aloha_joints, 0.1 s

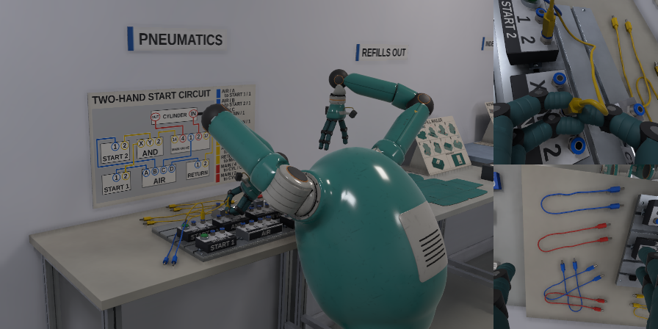R joints 66 128 -12 115 133 -102 -58, 320 -376 1109, 0 0 -100, 0 100 0, 126, tips 0 -75 146, 12 74 147, -12 74 147. L joints 143 29 -107 116 -94 94 88, 455 61 918, 52 48 -71, 83 -47 29, 0, tips 0 10 128, 12 -11 131, -12 1 125. Torso joints 392. Base. Camera -709 1297 1489, 64 -73 -24, -75 -66 2
[2.501, 0.513, -1.861, 2.025, -1.646, 1.648, 1.541, 0.00, 0.000, 0.010, 0.128, 0.012, -0.011, 0.131, -0.012, 0.001, 0.125, 1.159, 2.230, -0.215, 2.013, 2.319, -1.785, -1.012, 1.00, 0.000, -0.075, 0.146, 0.012, 0.074, 0.147, -0.012, 0.074, 0.147, 0.392, 0.000, 0.000, 0.000]

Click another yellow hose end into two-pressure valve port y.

[2.489, 0.506, -1.869, 2.026, -1.654, 1.639, 1.548, 0.00, 0.000, -0.008, 0.115, 0.012, 0.008, 0.120, -0.012, 0.006, 0.122, 1.155, 2.229, -0.209, 2.009, 2.319, -1.788, -1.013, 1.00, 0.000, -0.075, 0.146, 0.012, 0.074, 0.147, -0.012, 0.074, 0.147, 0.392, 0.000, 0.000, 0.000]
